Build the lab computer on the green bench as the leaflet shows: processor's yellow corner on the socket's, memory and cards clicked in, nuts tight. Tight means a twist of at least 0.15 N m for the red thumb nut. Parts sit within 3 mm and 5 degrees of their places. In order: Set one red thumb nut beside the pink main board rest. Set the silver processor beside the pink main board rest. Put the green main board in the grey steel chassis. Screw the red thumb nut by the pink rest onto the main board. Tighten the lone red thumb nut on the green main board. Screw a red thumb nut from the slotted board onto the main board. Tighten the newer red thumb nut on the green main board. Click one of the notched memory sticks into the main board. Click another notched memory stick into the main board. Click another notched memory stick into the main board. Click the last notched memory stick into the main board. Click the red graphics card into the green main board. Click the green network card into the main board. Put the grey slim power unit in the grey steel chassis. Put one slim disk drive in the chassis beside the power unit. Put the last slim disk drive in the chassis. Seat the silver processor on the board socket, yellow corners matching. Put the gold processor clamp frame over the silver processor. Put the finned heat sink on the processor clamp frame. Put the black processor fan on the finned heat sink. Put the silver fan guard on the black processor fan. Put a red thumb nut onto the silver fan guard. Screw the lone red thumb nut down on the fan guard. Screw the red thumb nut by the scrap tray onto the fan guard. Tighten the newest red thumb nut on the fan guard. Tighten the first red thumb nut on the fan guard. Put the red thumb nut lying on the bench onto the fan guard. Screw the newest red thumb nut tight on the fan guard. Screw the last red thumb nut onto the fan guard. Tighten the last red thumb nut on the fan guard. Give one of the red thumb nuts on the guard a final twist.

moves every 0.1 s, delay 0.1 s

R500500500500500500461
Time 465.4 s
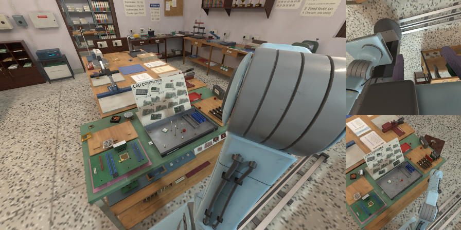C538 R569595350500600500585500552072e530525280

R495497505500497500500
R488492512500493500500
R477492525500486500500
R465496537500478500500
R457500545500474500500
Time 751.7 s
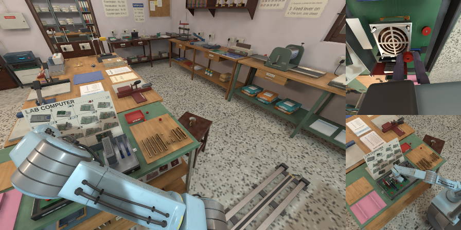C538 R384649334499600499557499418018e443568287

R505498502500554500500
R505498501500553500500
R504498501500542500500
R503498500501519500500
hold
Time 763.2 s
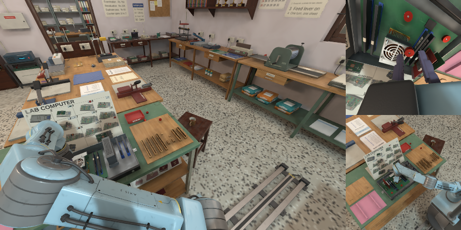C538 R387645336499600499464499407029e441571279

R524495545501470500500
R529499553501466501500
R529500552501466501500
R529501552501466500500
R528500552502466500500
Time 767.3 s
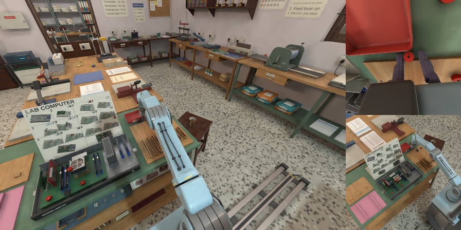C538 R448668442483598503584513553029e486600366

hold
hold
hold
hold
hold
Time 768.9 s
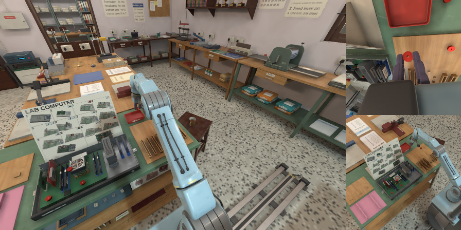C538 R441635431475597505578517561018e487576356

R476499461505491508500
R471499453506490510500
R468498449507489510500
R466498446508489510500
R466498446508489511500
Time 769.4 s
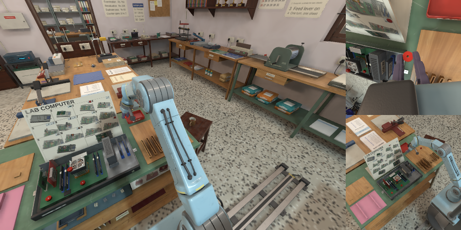C538 R426635406458590509562521576018e489558342

R467499447509489511500
R468499447510489510500
R466499445510490510500
R466499446510490510500
R466499446511490510500
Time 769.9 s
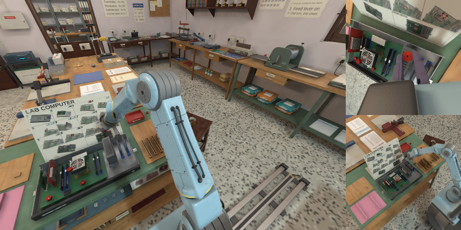C538 R407634376439578514541516590018e493548332

R467498447511491510500
R467500448511491510500
R473510458510493508500
R480520468507495506500
R490524483503498504500
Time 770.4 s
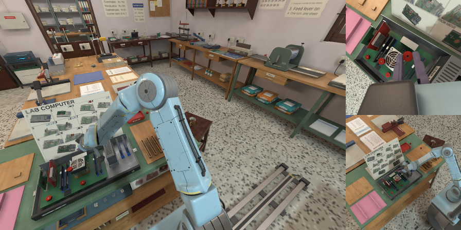C538 R390637350425563518525502597018e492551335

R497522495501499502500
R500513499
R500504500
hold
hold
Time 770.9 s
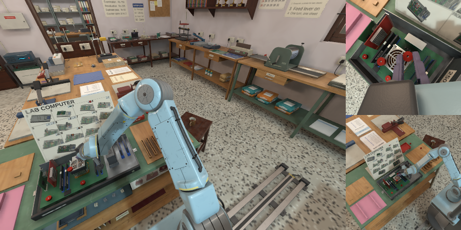C538 R388644347423561518523501597018e488558342

hold
R500501501500500498500
R500502502499500497500
R500502501
R501502501500500499500
R501502501
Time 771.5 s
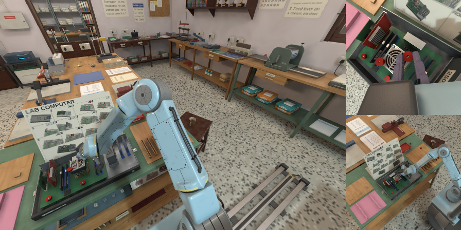C538 R388645348424563517523501597018e487558340

hold
R500501501
R499502501
R498502500
hold
R500501499
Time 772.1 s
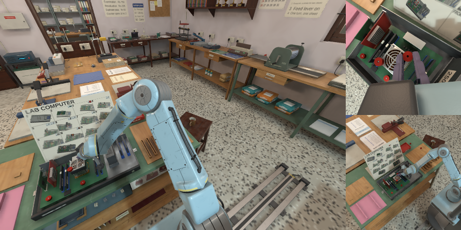C538 R388645348425564517523501597018e487558341

R501501499
hold
R502500500
R501500501
R501501502
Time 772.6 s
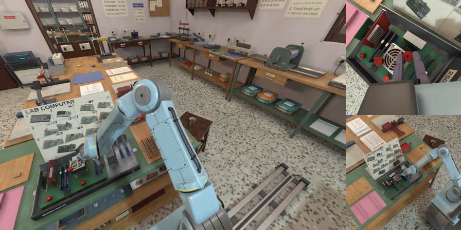C538 R389646348425563518523501597018e487558341

R500501502
R499501501
R499502500
R500503500
R501505500
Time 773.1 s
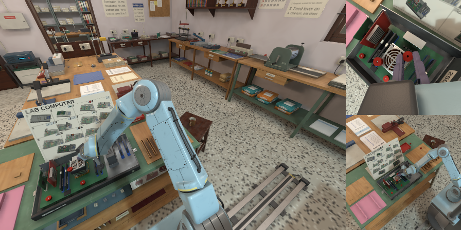C538 R388646348425564517523501597018e486558341

R500505500
hold
hold
R500500500
hold
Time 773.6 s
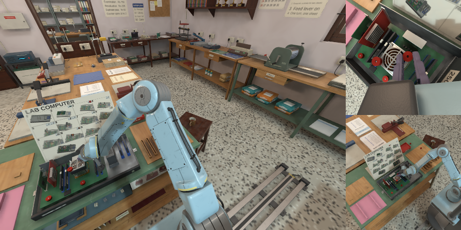C538 R388647348425563518523501597018e486559342

hold
hold
R500500500500500500510
R500500500500500500508
hold
hold
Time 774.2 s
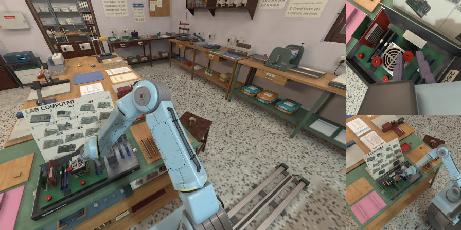C538 R388647348425563518523501597026e486559342

R500501501499500498500
R500502501498500493500
R500502501498500490500
R500502501498500488500
R500502501498500488500
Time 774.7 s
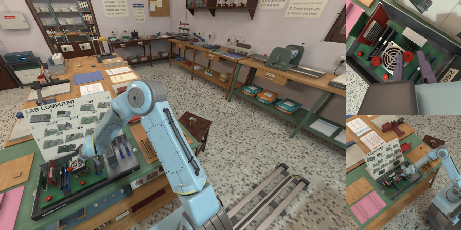C538 R388648348431570516523501597026e482556335

R499501501498500488500
R499500501497500488500
R499499501498500488500e476498464
R500499501498500487500
R500500500497500486500e481506479
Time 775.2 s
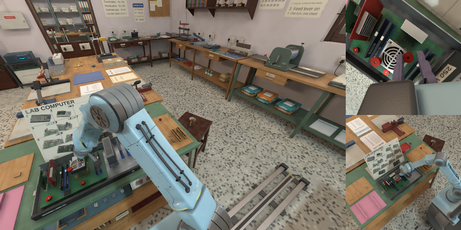C538 R388649347448585511523501597026e468551314

R500500500496500482500e481511487
R501501500496501477500e478516492
R500500500496501476500
R500500499495500476500
R501501499497491480500
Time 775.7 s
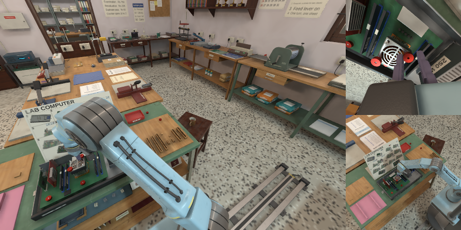C538 R388649347482598504524500597026e457558307

R503501499499472489500
R505501500500459497500
R505500501500455500500
R504501502500454500500
R504500503500454500500
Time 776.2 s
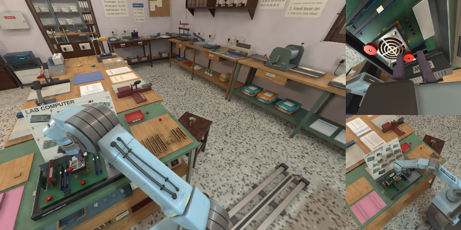C538 R390649347500600500470500595026e455562311

R504500503500453500500
R503500504500454500500
R501500504500463500500e504502510
R500500503500481500500e501501504
hold
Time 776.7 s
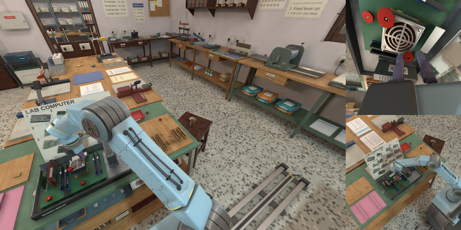C538 R392648349499600500409499542026e459562318

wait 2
R499501500
hold
R498502498499501500500
R496502496
R495501495
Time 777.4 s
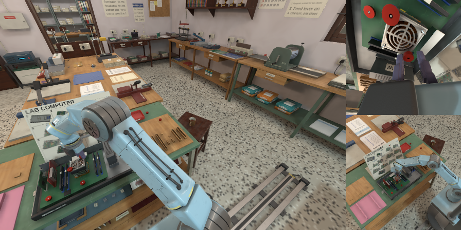C538 R392649349500600499407500538026e459562319

R495501495
R494500495
R493500495
R491500497
R490500499
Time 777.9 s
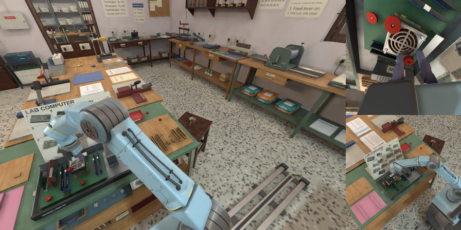C538 R390649346500600499408501538026e458563318

R491500503
R493500504
R494500505
R495500505
R496500505
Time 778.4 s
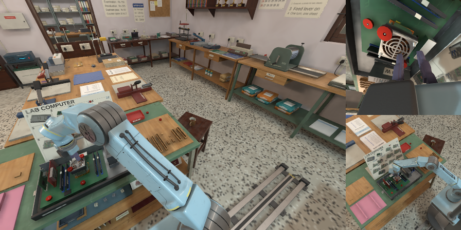C538 R386649347499600499407500538026e456565318

R495500506
R495500506
hold
hold
hold
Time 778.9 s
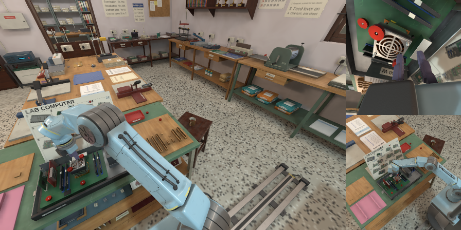C538 R384649348499600499407500538026e454568319

R502500507
R504500513
R507500516
R509500514
R513501507
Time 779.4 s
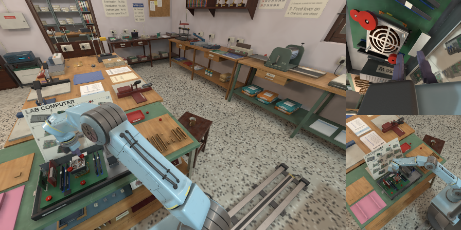C538 R385649353499600499407499538026e455568321

R516501501
R516501493
R511500491
R504500487
R497499483
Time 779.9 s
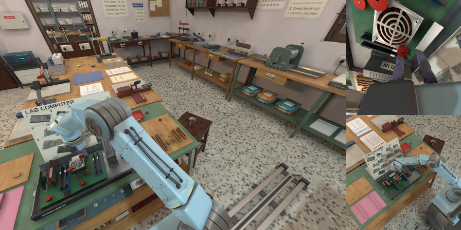C538 R392649353499600500408499538026e459564321

R492499482
R489499485
R486499492
R483499498
R481499506501500502500
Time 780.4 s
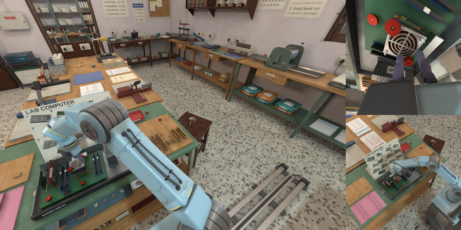C538 R389649346500600499407501538026e457564318

R488500510
R495500512
R501500515
R506500517
R509500515
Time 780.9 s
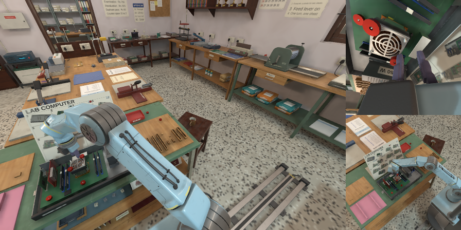C538 R385649351498600499407499538026e455568320

R513500508
R516500500
R515500493
R510500491
R504500487
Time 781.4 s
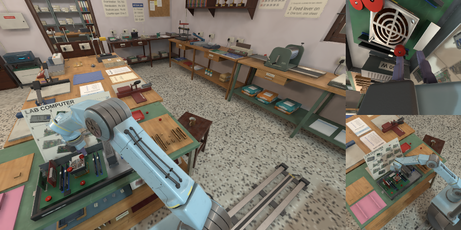C538 R391649354499600501407498538026e458565321

R498500483
R492500481
R489500484
R486500492
R483499498
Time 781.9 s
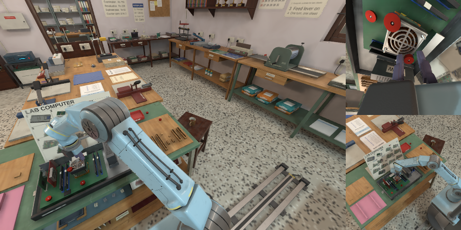C538 R390649347500600500408500538026e458563319

R482499506
R488500508
R492500503
R496500498
R504500493
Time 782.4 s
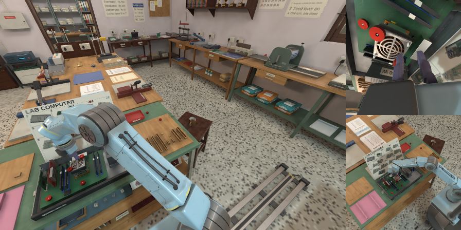C538 R384649347499600500408499538026e454567319

R511500492
R514500495
R515500498
R512500503
R508500508
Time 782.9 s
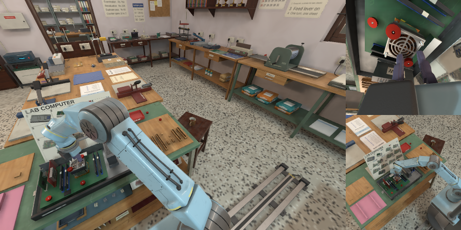C538 R390649345499600500408499538026e458562318

R503501510
R501501508
R500501504
hold
R499501501
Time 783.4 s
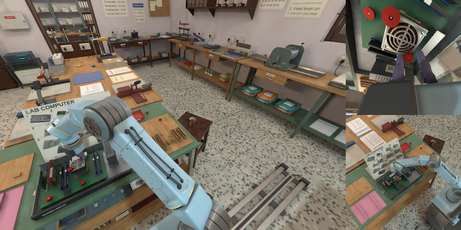C538 R392649349499600500408499538026e459562320

hold
R499501501500504500473
R498500500500523500500e494500490
R496500498500544500500
R495500497500554500500
R494500498500556500500
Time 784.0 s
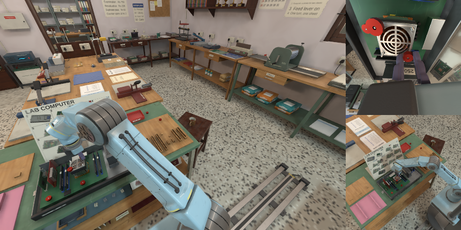C538 R391650348499600499434500575019e457563316

R494500499501557500500
R493500500501557500500
R493500501501557501500
R493499502501559501500
R494499503501558501500
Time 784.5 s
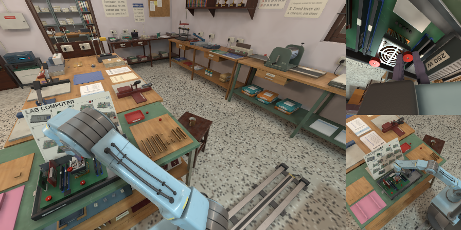C538 R389650347500600500535501594018e451564308

R495499504501558501500e487509483
R496499505500558500500e487511484
R496499506500559500500
R498499506501557501500
R499498506501557501500
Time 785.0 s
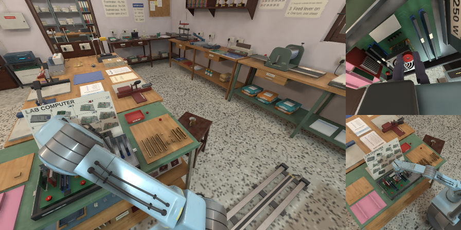C538 R387650349500600499599500511018e445569300

R500498506501557500500
R501498506500558500500
R502498505500558501500
R503498504501558501500e490512485
R504498503501557500500e490513484
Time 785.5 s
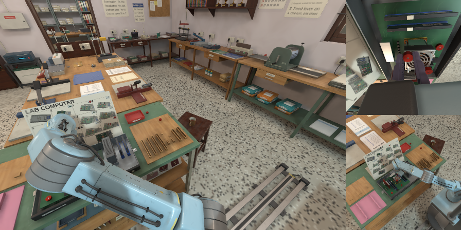C538 R388650351500600499555499417018e440575293

R504497502501558501500e490513485
R504497501501558501500e491513484
R504497500500553501500e491514486
R502497500500535501500e495509490
R501497500501513500500
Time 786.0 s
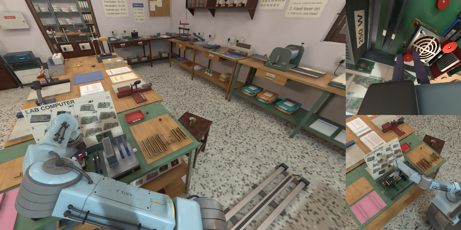C538 R390650352500600499457499410018e434583285

hold
hold
R500497501500500501510
R500496502500496501508
R498496503500476500500
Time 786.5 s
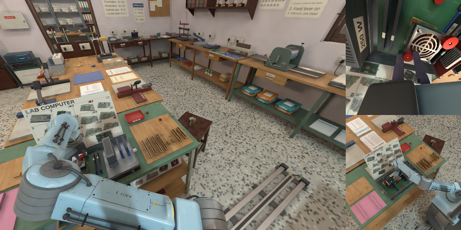C538 R390650352499600500453499412021e434584284

R496501502500454499500
R495502502500445499500
R494500500500444499500
R494500498500444500500
R495500496500444500500
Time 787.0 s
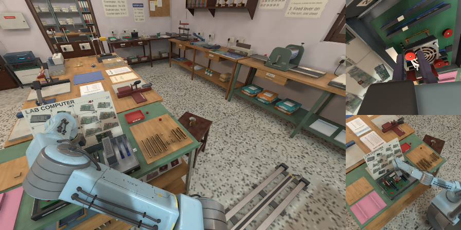C538 R388649353500600500540500409026e438577291

R496500496500444499500e508491510
R497500495500444499500e507492509
R498501494500443499500
R499500494500443500500
R501500494500443500500
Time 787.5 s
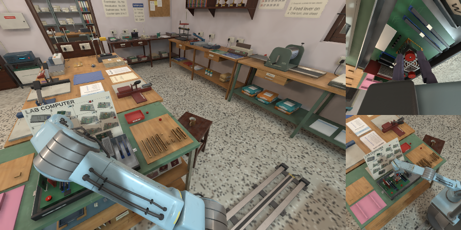C538 R386649350500600500600500493026e442572298

R502500494500443499500
R503500494500443499500
R504500496500444500500
R505500498500443500500
R505500499500447500500e510493511
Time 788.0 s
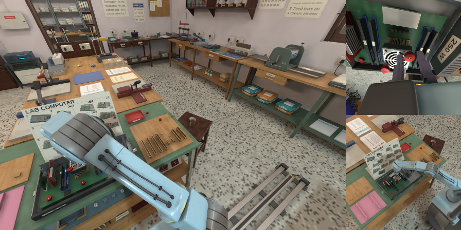C538 R388649347499600500552500585026e449566305

R503501499500468500500
R502500500500488500500
hold
hold
hold
hold
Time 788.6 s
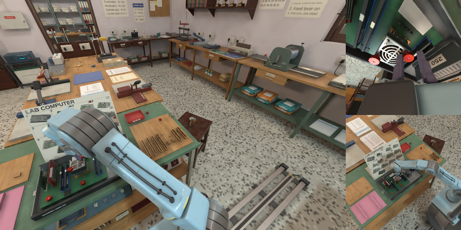C538 R389649347499600500514500599026e452564308

R498500502500525500473
R497501503500549500500
R496501504501556500500
R496501504501558500500
R497500505500559500500
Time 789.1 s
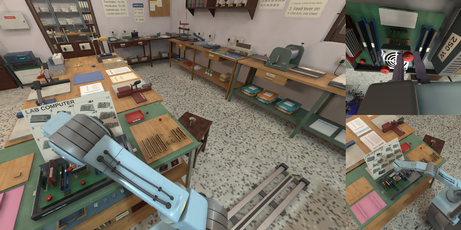C538 R388649348499600500574500568019e448566304

R498500505500555501500
R500500500500495500500
hold
hold
hold
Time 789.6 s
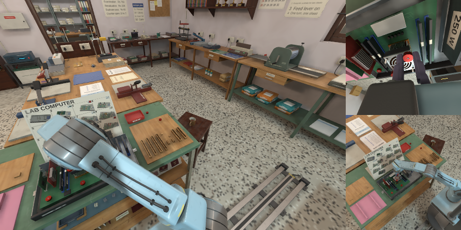C538 R387649349500600500590500544018e446568302

hold
R500500501500522500500
R500500503500545501500
R500499504500553501500
R501499504500554500500
